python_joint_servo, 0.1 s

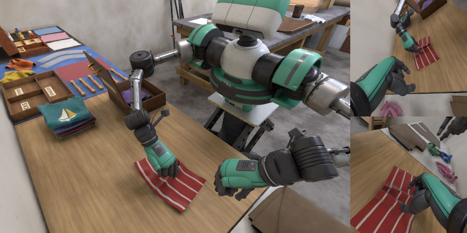R joints 90 24 -92 82 111 -58 -44, 488 46 48, -7 -2 -100, -7 100 -2, 34, tips 15 12 125, 16 78 125, 6 44 73, -10 40 65, -22 39 59. L joints 73 78 -53 108 112 -72 -45, 470 273 183, 9 0 -100, -34 94 -3, 19, tips 15 -23 125, 15 -71 126, 7 -44 74, -10 -40 66, -21 -39 59. Torso joints 224. Base. Camera 749 384 641, -51 -59 -63, -75 66 0
right.servo_j([1.576, 0.426, -1.598, 1.435, 1.930, -1.018, -0.760])
right.gripper.move(0.034)
right.move_thumb(0.015, 0.012, 0.125)
right.move_index(0.016, 0.078, 0.125)
right.move_middle(0.006, 0.044, 0.073)
right.move_ring(-0.010, 0.040, 0.065)
right.move_little(-0.022, 0.039, 0.059)
left.servo_j([1.281, 1.360, -0.926, 1.885, 1.950, -1.250, -0.779])
left.gripper.move(0.019)
left.move_thumb(0.015, -0.023, 0.125)
left.move_index(0.015, -0.071, 0.126)
left.move_middle(0.007, -0.044, 0.074)
left.move_ring(-0.010, -0.040, 0.066)
left.move_little(-0.021, -0.039, 0.059)
torso.move(0.224)
base.move(0.000, 0.000, 0.000)

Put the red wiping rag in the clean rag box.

right.servo_j([1.573, 0.420, -1.596, 1.427, 1.933, -1.021, -0.766])
right.gripper.move(0.038)
right.move_thumb(0.015, 0.011, 0.125)
right.move_index(0.016, 0.081, 0.125)
right.move_middle(0.006, 0.044, 0.075)
right.move_ring(-0.010, 0.040, 0.066)
right.move_little(-0.021, 0.039, 0.059)
left.gripper.move(0.020)
left.move_middle(0.006, -0.044, 0.074)
